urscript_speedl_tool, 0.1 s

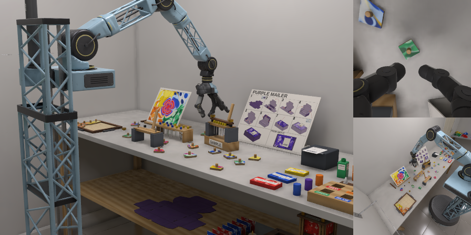R 167 457 2479, 0 100 0, 88 0 48, 19, tips 0 -22 176, 30 125 157, 0 20 178, -30 122 159. Camera 583, 0 19 98, 100 0 0

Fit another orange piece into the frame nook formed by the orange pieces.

speedl(in_tool([-0.190, 0.191, 0.061, 0.01, -0.02, -0.22]), a=5)
rq_move(222)
set_thumb([0.000, 0.000, 0.000])
set_index([0.000, 0.000, 0.000])
set_middle([0.000, 0.000, 0.000])
set_ring([0.000, 0.000, 0.000])
